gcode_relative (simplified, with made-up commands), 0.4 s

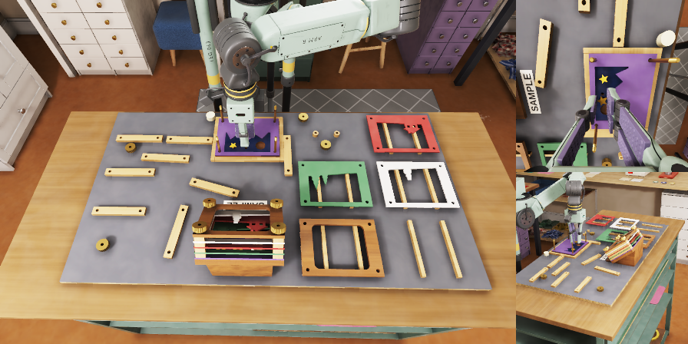R 540 -102 932, 0 0 -100, -97 24 0, 16. Base. Camera 997 -160 1508, -52 10 -85, 22 98 -2

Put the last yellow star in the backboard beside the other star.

G91 G1 X-0.3 Y0.4 Z-1.3 A0.0 B0.0 C0.0 S12.0
